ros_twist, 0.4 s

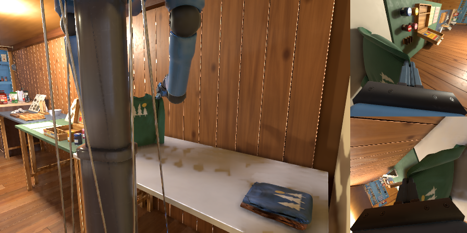R 737 58 371, 61 54 -58, -43 -39 -81, 3. L 543 276 372, 61 54 -58, 43 39 81, 3. Base. Camera -668 -309 482, 97 16 -17, 17 -99 0

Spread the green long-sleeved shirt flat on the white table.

right_twist: {linear: {x: -0.073, y: -0.064, z: -0.081}, angular: {x: -0.06, y: 0.06, z: 0.00}}
right_gripper: {position: 0.002}
left_twist: {linear: {x: -0.072, y: -0.063, z: -0.082}, angular: {x: -0.05, y: 0.06, z: 0.00}}
left_gripper: {position: 0.001}
cmd_vel: {linear: {x: 0.000, y: 0.000}, angular: {z: 0.000}}
